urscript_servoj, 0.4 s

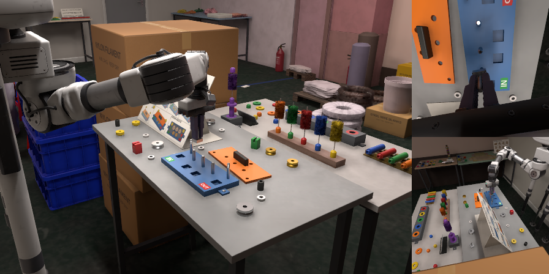R joints 66 108 -88 122 -74 82 136, 645 -25 115, 0 0 -100, -99 -16 0, 10. Torso joints 584. Base. Camera 75 -954 550, 50 78 -38, 84 -54 0
servoj([1.1554, 1.8800, -1.5331, 2.1261, -1.2897, 1.4369, 2.3673])
rq_move(233)
set_torso([0.584])
set_base([0.000, 0.000, 0.0000])

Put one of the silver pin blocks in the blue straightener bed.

servoj([1.2544, 1.8513, -1.5833, 2.2898, -1.3631, 1.3746, 2.5616])
rq_move(255)
